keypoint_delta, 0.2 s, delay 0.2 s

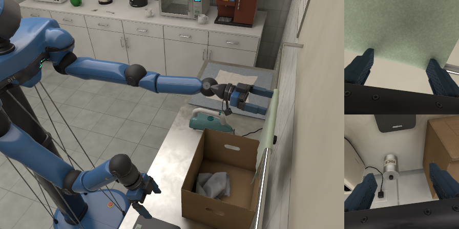R -109 912 491, 39 91 -11, 29 -1 96, 94. L 319 640 732, 89 -1 -46, 46 0 89, 94. Camera 1256, -3 68 73, 100 4 0

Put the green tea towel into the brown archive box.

R503500498500501500500501500 L493500482502499501496500494
